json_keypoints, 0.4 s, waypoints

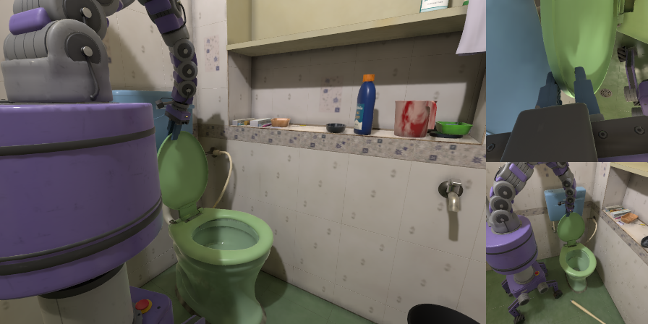R 562 118 781, 6 39 -92, -29 -88 -39, 21. Base. Camera -323 -450 930, 93 27 -26, 28 -96 0
{"arm": {"points": [554.3, 71.2, 891.7, 567.9, 135.4, 789.1, 556.1, 99.7, 773.3]}, "base": [0.0, 0.0, 0.000]}

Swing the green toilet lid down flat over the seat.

{"arm": {"points": [526.3, -9.7, 891.8, 538.3, 50.2, 787.3, 528.4, 22.7, 775.2]}, "base": [0.2, 0.1, 0.000]}
